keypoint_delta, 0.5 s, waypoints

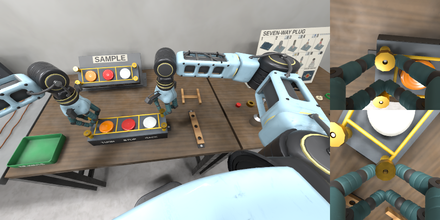R 2 432 329, 0 100 0, -69 1 72, 19, tips 18 -17 131, 19 19 131, -19 6 127, -19 -6 127. L -306 432 265, 0 100 0, 98 0 19, 19, tips 18 18 131, 19 -18 131, -19 -6 127, -19 6 127. Base. Camera 529, 0 80 60, 100 0 0

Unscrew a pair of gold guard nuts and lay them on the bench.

R476500502493499542506499458t500513495i500481493m500495498r500506497 L515499518462501518539501484t500489495i500521492m500508497r500493497 B500500500
